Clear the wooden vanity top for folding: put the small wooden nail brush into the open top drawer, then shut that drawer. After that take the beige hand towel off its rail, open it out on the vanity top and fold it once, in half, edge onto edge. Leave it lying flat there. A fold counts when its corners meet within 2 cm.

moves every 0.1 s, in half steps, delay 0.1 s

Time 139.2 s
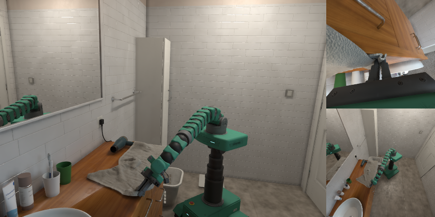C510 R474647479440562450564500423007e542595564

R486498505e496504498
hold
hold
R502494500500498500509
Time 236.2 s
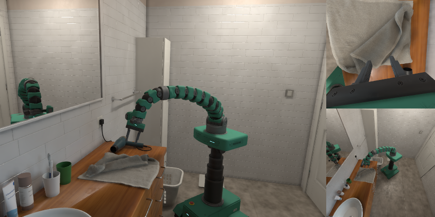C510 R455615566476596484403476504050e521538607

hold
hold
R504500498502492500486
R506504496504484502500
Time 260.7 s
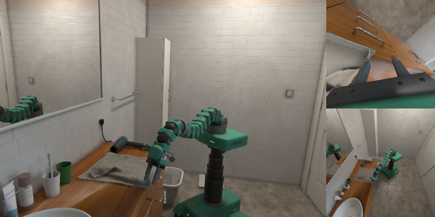C510 R489639492470587461561486422060e539596569

R506490494482496507500e502518532
R508496492486496507500e496494536
R506484498488498505500e494482536
R508468504490500503500e492470534
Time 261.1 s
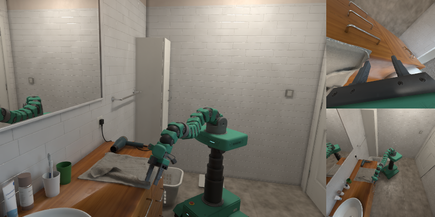C510 R490637491466580451564481425060e539596576

R503454514492504498500e484450539
R501440524494510496500e482426539
R490440543500514494540e484436537
R476460569508516492500
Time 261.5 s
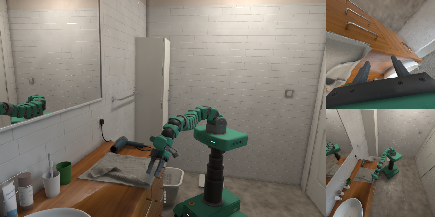C510 R490628495464579450559478422060e537586582

R463482588514520491500
R455500601518522491500
R456510603520520491500
R452512605520520493500
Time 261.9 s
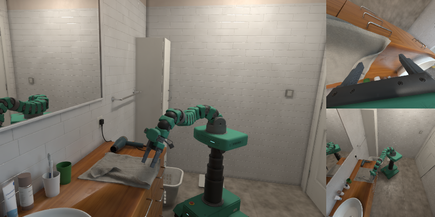C510 R482625514462585463546483413100e533580590

R456512603522522493500
R454512603522522493500
R457516594520518493500e470486530
R464522576516514493500e470478532
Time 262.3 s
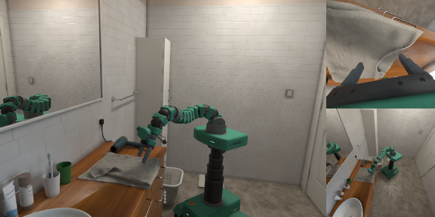C510 R470628538462591484529495405100e525577600

R473530552510510495500
R482536529506506498500
R487546517
R489544511
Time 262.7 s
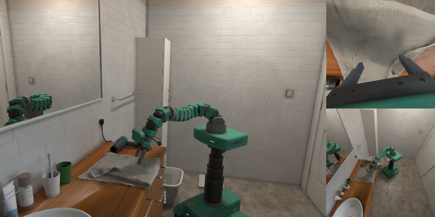C510 R466636546464593490524500403100e522577603

R492532506
R496512502
Re500436496
hold
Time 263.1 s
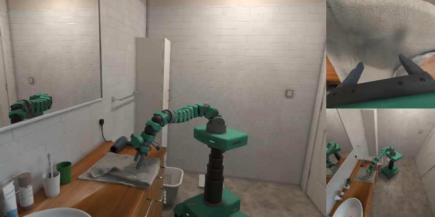C510 R464642546464593491525500403100e520577604

hold
R502496504
hold
R500498500
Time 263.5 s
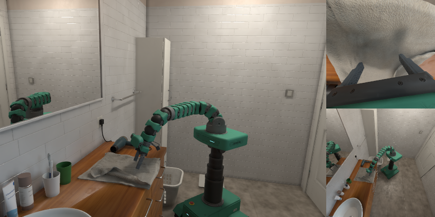C510 R464642547464593491524500403100e520572603

R500502500
R500504500
R502506500
R502506502
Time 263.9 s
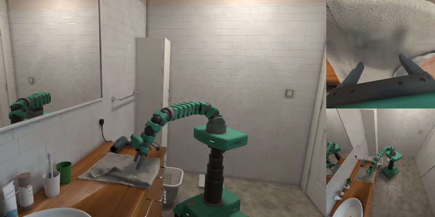C510 R464644547464593491524500403100e520573603

R502506502
R500506502
R500508500
R500508502
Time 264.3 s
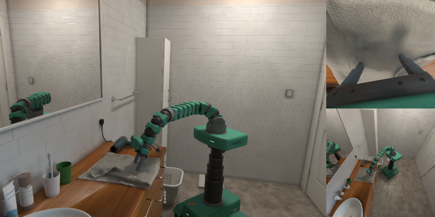C510 R464645547464593491524500403100e520573603

R502506502
R502506502
R502508500
R502506500
